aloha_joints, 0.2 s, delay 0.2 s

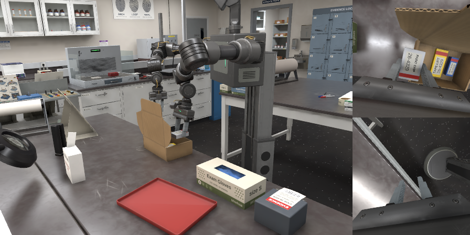R joints 92 35 -112 112 -70 -7 74, 461 -244 132, 0 0 -100, -100 -4 0, 34. L joints 95 31 -121 128 -71 -26 28, 433 249 136, 22 9 -97, 37 -93 0, 49. Torso joints 938. Base. Camera 709 1490 582, -20 -94 -28, -98 21 -4
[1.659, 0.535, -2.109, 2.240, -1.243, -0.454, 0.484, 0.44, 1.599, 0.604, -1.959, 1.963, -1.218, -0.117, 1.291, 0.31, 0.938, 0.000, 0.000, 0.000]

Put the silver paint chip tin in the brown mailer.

[1.513, 0.364, -2.112, 2.004, -1.173, -0.499, 0.437, 0.35, 1.599, 0.601, -1.959, 1.963, -1.219, -0.116, 1.294, 0.31, 0.938, 0.000, 0.000, 0.000]
